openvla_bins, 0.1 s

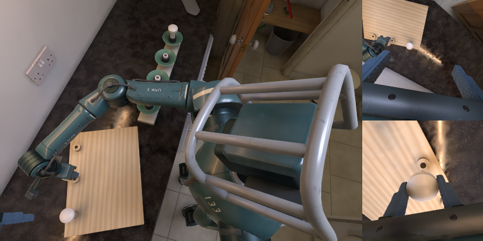R -426 201 754, -7 39 92, -98 -17 -1, 49. L -236 207 285, -7 38 92, 13 92 -37, 110. Base. Camera 903, 7 -39 -92

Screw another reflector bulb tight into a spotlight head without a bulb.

138 110 132 128 126 124 106 128 128 128 128 128 128 255 128 128 128
